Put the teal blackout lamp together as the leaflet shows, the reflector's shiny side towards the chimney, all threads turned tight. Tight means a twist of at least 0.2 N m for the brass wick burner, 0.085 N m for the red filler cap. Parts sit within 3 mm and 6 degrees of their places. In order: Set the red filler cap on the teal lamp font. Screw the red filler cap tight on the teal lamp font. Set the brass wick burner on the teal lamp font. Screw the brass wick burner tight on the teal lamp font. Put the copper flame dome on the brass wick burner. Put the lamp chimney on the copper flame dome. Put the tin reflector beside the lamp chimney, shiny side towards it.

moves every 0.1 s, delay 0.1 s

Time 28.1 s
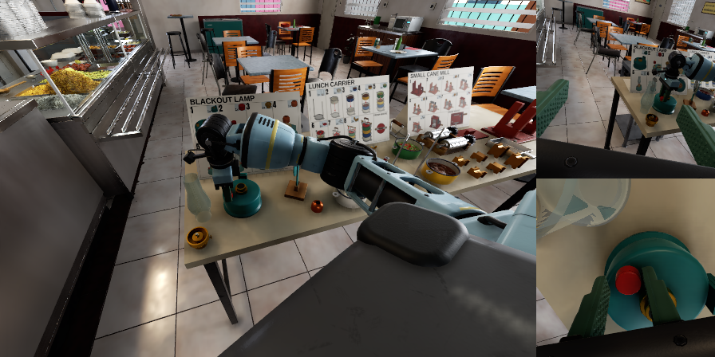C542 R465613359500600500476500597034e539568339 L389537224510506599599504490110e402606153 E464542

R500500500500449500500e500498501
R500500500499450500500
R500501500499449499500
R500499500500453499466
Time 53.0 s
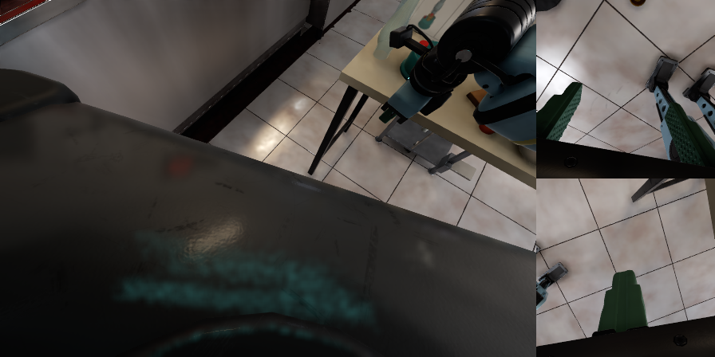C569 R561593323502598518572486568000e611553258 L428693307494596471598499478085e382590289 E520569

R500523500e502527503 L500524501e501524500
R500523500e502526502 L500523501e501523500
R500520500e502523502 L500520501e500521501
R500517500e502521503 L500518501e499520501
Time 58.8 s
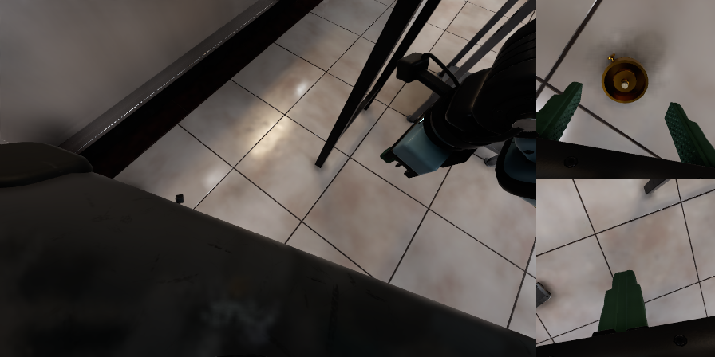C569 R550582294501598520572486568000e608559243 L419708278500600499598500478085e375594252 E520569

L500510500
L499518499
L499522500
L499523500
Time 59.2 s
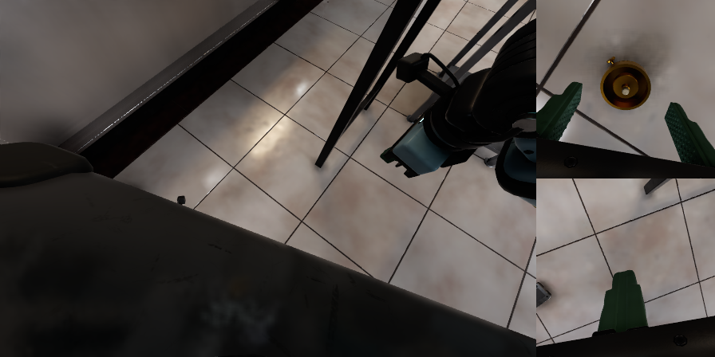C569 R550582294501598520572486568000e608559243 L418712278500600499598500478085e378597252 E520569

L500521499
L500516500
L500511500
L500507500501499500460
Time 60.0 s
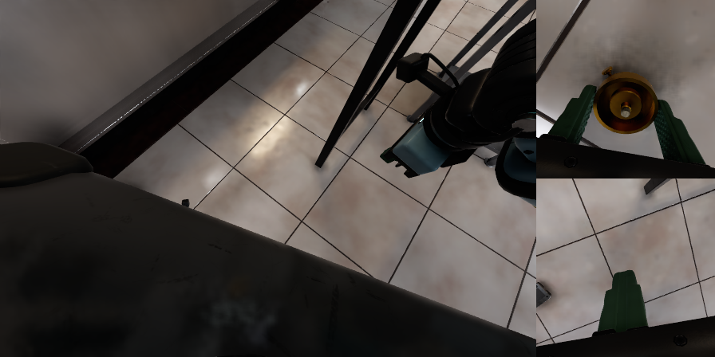C569 R550582294501598520572486568000e608559243 L418723278500600500598500478058e386602252 E520569

L500500500500500500490
L500500500500500500490
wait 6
R500499500 L500499500
R500497500 L500497500
R500493500e498493499 L500493500e500494498
R500489499e498489498 L500489501e502490497
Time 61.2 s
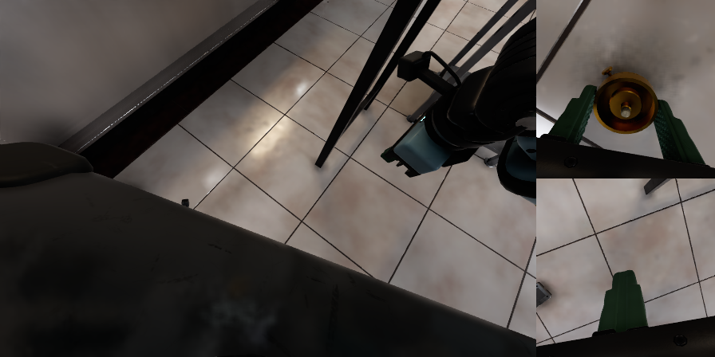C569 R550582294501598519572486568000e608559244 L418722278500600500598500478058e386602252 E520569

R500486499e498485497 L500487500e503487496
R500484500e498482496 L500484500e503485495
R500480500e497478496 L500480501e502481495
R500477500501500499500e497476496 L500477500e501479495
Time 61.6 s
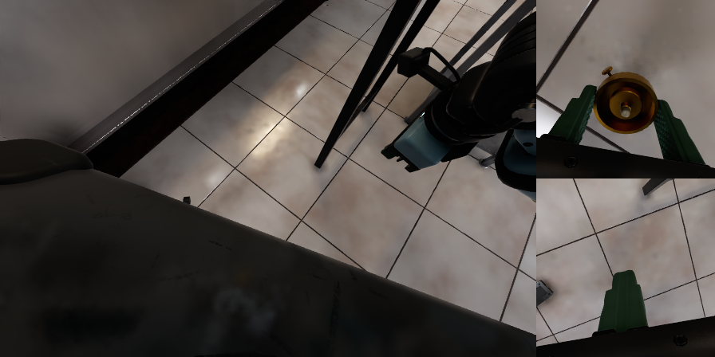C569 R551582296501598520572485568000e608560245 L419723282500600500598500478058e388605252 E520569

R500475500e497474496 L501475500e499477494
R500475500e497475496 L501475500e499478495
R500478500e497476495 L500477501e501479496
R500481500e498477494 L500481500500500500500e503480497
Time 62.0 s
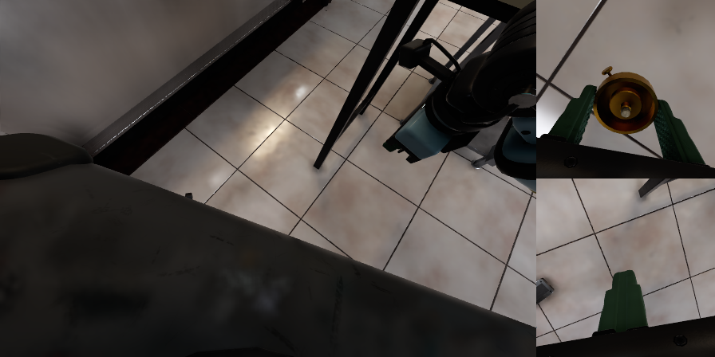C569 R552582300502598520572484568000e608560247 L421723285500600500598500478058e389606254 E520569

R500480500e498477494 L500481500e503480498
R500480500e498477495 L500480500e503480498
R500481500e497477495 L500481500e504480498
R500480500e498477495 L500480500e503480498
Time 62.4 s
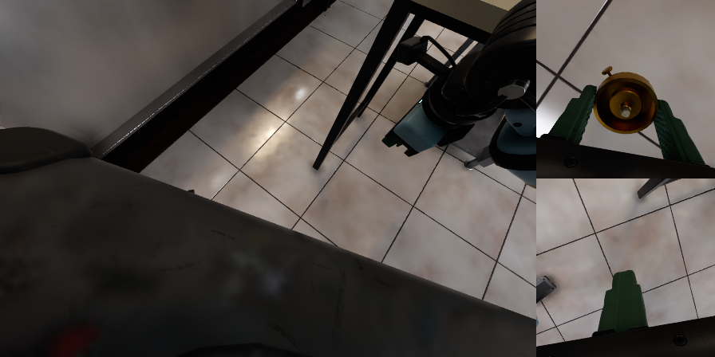C569 R554583303502598520572484568000e608560248 L422725289500600500598500478058e391607256 E520569

R500481500e498478495 L500480500e503480498
R500480500e498478495 L500480500e502480498
R500480500e498478496 L500480500e502480498
R500481500e498478496 L500481500e502480498
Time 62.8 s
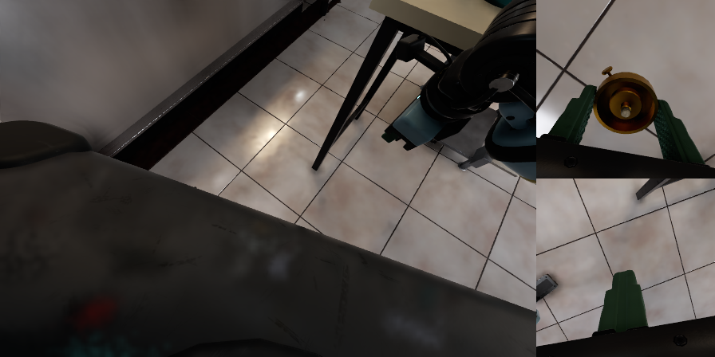C569 R555585306502598521572484568000e608559249 L424726292500600500598500478058e394608258 E520569

R500482500e498479496 L500481500e502481498
R500481500e498479497 L500481500e502481498
R500481500e498479497 L500481500e502481498
R500482500e498480497 L500481500e502481499
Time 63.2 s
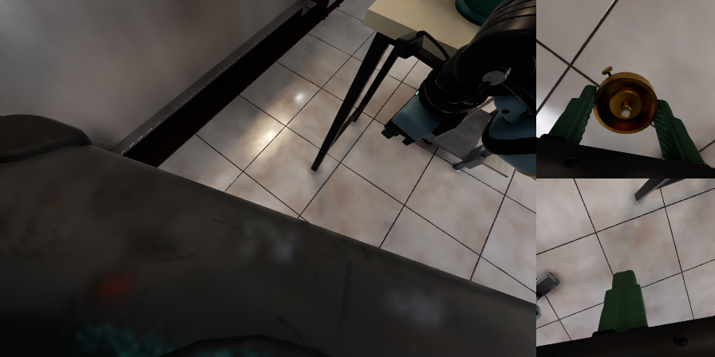C569 R556586309502598520572484568000e608560250 L425727295500600500598500478058e396610261 E520569

R500482500e498479497 L500481500e502481499
R500479500e498478498 L500479500e500480499
R500479500e498478498 L500480500e500480499
R500480501e498479498 L500480500e500481499
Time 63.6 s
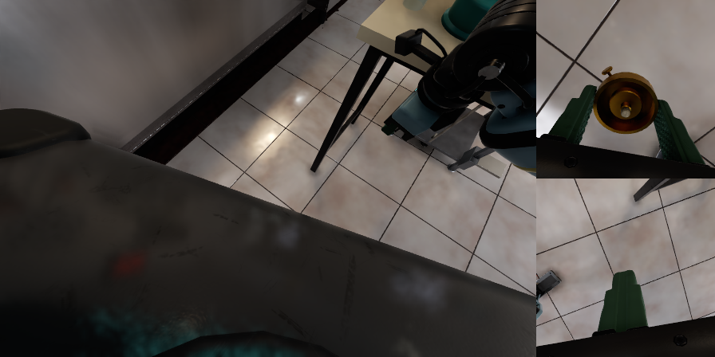C569 R557587312502598520572484568000e609559251 L426728297500600500598500478058e397609262 E520569

R500482500e498480498 L501481500e501482498
R500480500e499479498 L500480500e499481498
R501480500e499479499 L499480500e499481499
R500481500e498480498 L499481501e500481499
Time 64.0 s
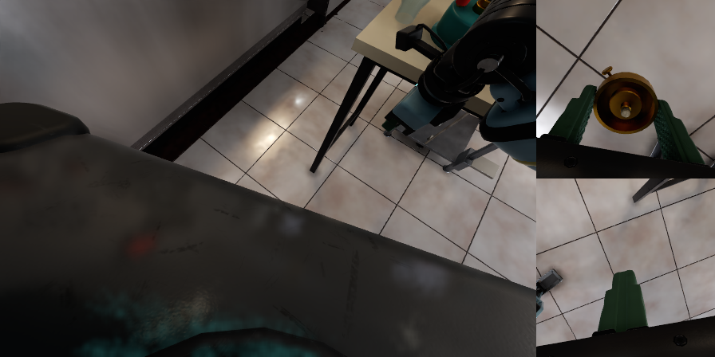C569 R558587314502598520572484568000e609559253 L426728300500600500598500478058e398610264 E520569

R500481500e498479499 L500480500e499481499
R500479500e499478499 L501479500e498480499
R500480500e499479499 L500481500e500481499
R500481500e498480498 L500481501e500481499
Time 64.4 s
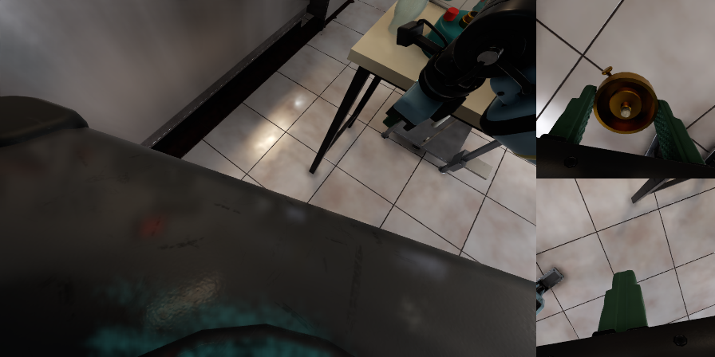C569 R559586317502598521572484568000e609560254 L427728302500600500598500478058e398611266 E520569

R500481500e498479498 L500480501e500481499
R500479500e498477498 L500479501e499480499
R500480500e498478498 L500481500e501480499
R500481500e498479498 L500481499e502480499
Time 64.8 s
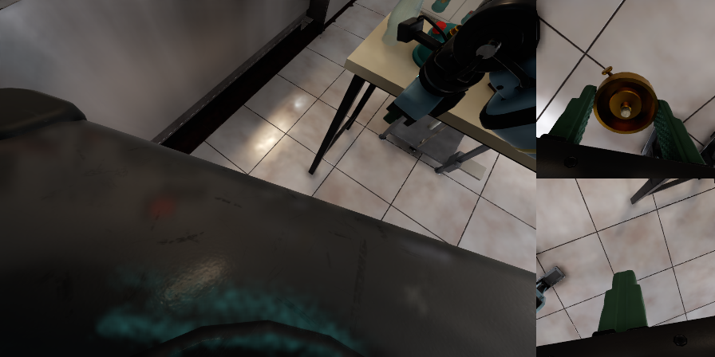C569 R560587319502598521572484568000e610559256 L428728305500600500598500478058e399612268 E520569

R500479500e498477497 L500479500e501479499
R500479500e498476497 L500479501e502479499
R500481500e498477497 L500481500e503479499
R500483500e498478496 L500482498e504480499
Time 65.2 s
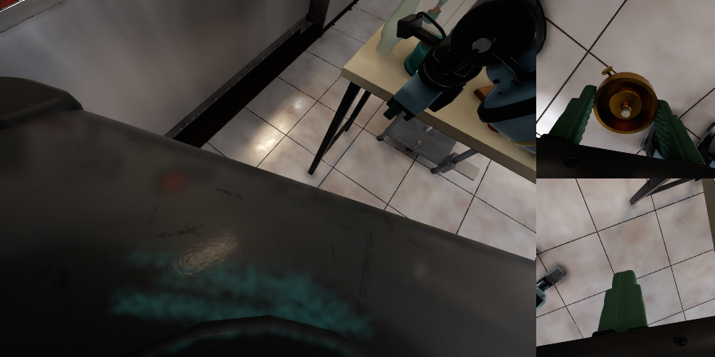C569 R561588322502598521572484568000e610559258 L429729308500600500598500478058e401613271 E520569

R500485500e497478495 L500484499e508480500
R501489500e497480494 L500488499e513482501
R501493499499500500500e498486496 L499491498e509487500
R500496499e498493498 L499495497e503493499
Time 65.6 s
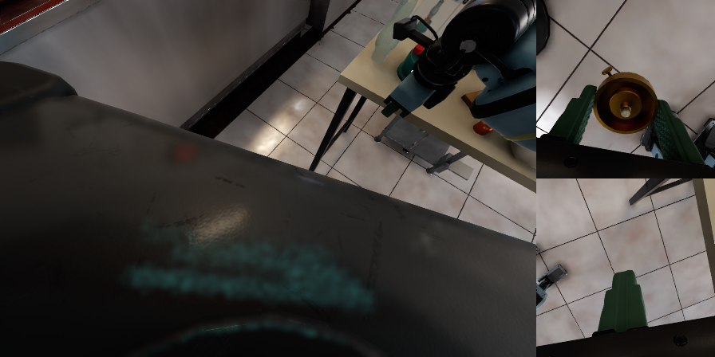C569 R562591326502598520572485568000e610559260 L431732312500600500598500478058e407613275 E520569

R499500499 L499499497
hold
L500499500
hold
